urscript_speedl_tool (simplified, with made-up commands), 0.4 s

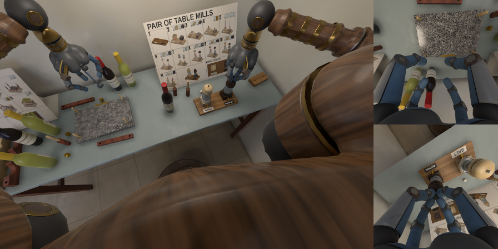R 245 568 506, 0 100 0, -60 0 80, 11, tips 0 -15 178, 16 0 178, 0 16 178, -15 -1 178. L -445 521 436, 0 100 0, -49 0 -87, 68, tips 0 44 179, 44 0 179, 0 -44 179, -44 0 179. Base. Camera 1621, 0 92 38, 100 0 0

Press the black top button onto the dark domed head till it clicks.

right: speedl(in_tool([0.002, 0.001, 0.020, 0.00, 0.00, 0.00]), a=5)
right: rq_move(254)
right: set_thumb([0.000, 0.000, 0.000])
right: set_index([0.000, 0.000, 0.000])
right: set_middle([0.000, 0.000, 0.000])
right: set_ring([0.000, 0.000, 0.000])
left: speedl(in_tool([0.000, 0.001, 0.000, 0.00, 0.00, 0.00]), a=5)
left: rq_move(166)
left: set_thumb([0.000, 0.000, 0.000])
left: set_index([0.000, 0.000, 0.000])
left: set_middle([0.000, 0.000, 0.000])
left: set_ring([0.000, 0.000, 0.000])
set_base([0.000, 0.000, 0.000])
